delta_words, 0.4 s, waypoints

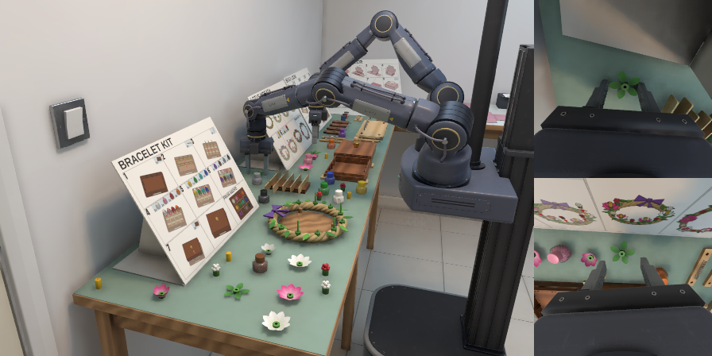R 193 482 1673, 0 100 0, 19 0 98, 59. L -38 534 1434, 0 100 0, 98 0 -20, 51. Base. Camera 549, 0 36 93, 100 1 0

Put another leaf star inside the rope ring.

R down 53 away 1 tipaway 0 L right 0 tipaway 0 close 1 B500500500
